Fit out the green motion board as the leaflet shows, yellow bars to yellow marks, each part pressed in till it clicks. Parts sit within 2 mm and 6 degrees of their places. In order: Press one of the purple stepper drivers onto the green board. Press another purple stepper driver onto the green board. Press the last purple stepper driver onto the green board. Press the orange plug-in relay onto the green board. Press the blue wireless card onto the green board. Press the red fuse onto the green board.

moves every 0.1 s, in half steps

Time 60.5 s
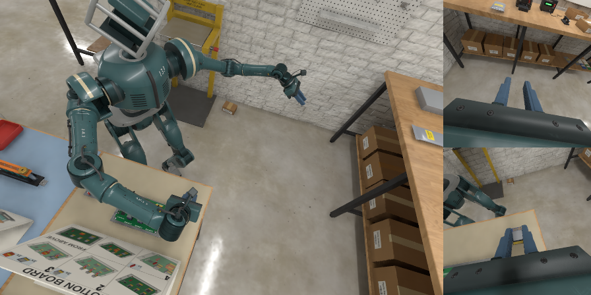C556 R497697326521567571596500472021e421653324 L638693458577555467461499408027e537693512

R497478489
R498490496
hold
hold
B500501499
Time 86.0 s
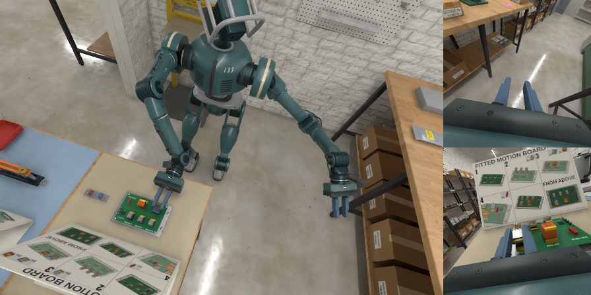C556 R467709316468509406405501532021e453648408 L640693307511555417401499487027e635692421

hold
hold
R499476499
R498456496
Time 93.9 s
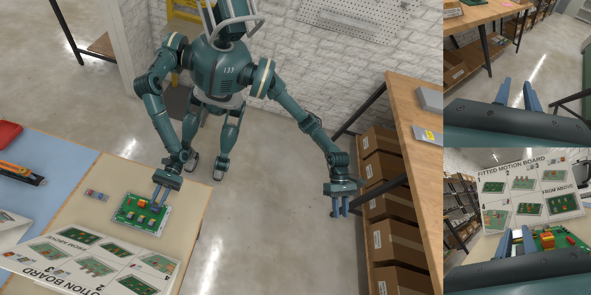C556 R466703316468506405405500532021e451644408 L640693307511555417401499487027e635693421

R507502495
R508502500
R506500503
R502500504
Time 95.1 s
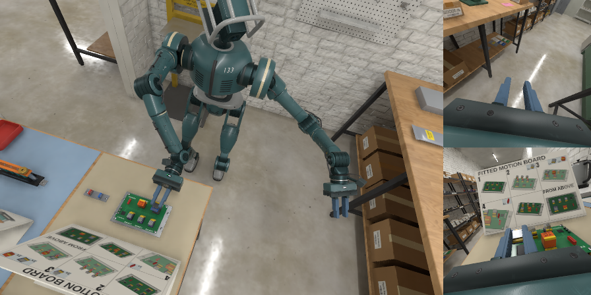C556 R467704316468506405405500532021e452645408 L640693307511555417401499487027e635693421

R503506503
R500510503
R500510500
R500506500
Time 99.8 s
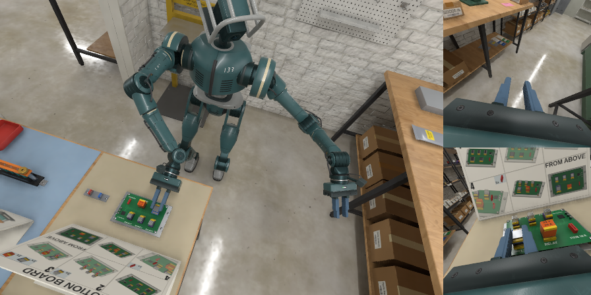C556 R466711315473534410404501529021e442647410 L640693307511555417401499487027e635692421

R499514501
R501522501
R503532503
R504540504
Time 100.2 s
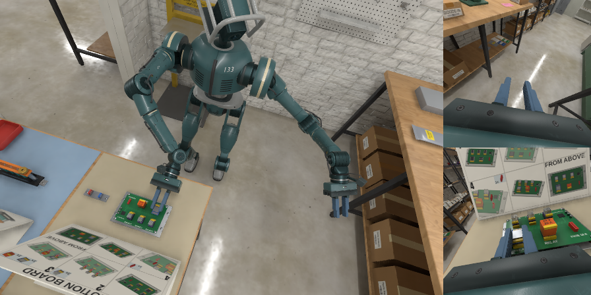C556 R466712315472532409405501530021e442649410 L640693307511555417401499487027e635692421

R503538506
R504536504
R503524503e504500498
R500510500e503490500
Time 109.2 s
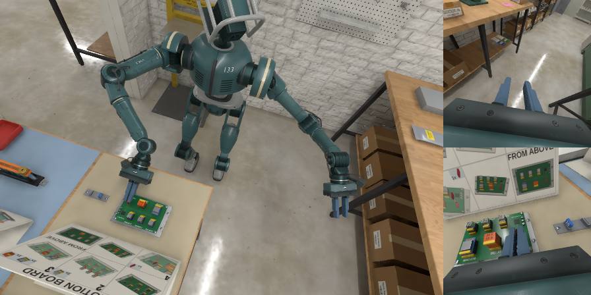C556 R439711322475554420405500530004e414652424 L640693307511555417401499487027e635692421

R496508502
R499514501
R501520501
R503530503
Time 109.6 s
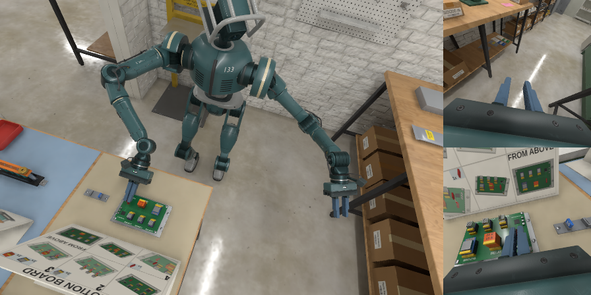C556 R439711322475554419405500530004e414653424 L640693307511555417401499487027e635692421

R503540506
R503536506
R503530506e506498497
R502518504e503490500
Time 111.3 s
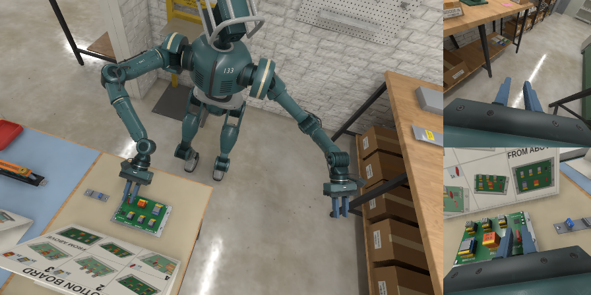C556 R439712322475555420405500530018e415652424 L640693307511555417401499487027e635693421

hold
hold
hold
R502472504500500500532
R503444511
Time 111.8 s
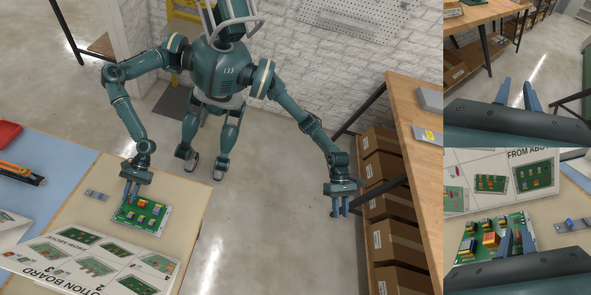C556 R439710322475555420405500530019e414651424 L640693306511555417401499487027e635693421

R512432538
R520442564e472454534
R524452577
R523464575
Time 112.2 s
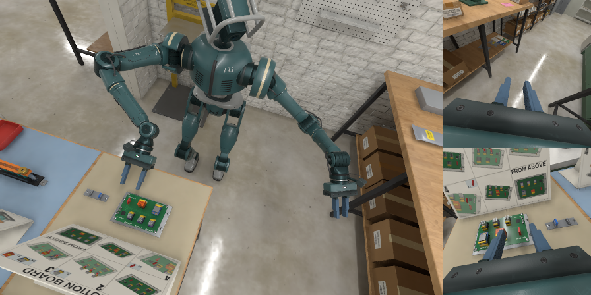C556 R443697334475555420404500529050e409642431 L640693307511555417401499487027e635692421

R519478559501500499500
R514484540
R507494522
hold
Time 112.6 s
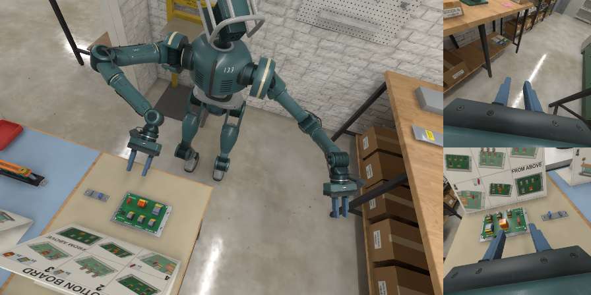C556 R446693343476555420404500529050e405640435 L640693307511555417401499487027e635693421

R500500500
hold
hold
hold
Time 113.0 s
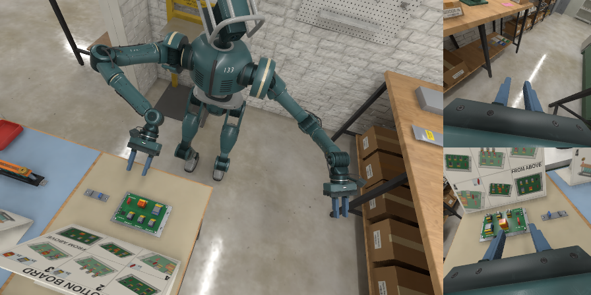C556 R446693343476555420404500529050e405640435 L640693307511555417401499487027e635693421

hold
hold
hold
hold
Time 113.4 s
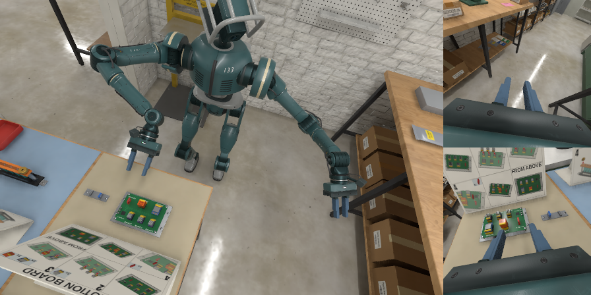C556 R446693343476555420404500529050e406640435 L640693307511555417401499487027e635693421

done
